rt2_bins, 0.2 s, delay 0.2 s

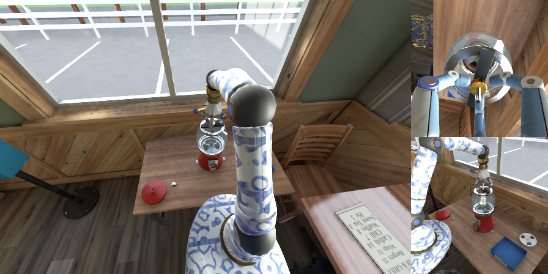R 558 39 367, 0 1 -100, 97 -25 0, 37, tips 0 -26 132, 23 14 133, -23 13 132. Base. Head -7 49. Camera 18 142 883, 66 -8 -75, -12 -99 0

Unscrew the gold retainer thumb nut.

0 128 127 128 127 128 46 190 128 128 128 128 128 128 128 128 128 128 128 128 128 128
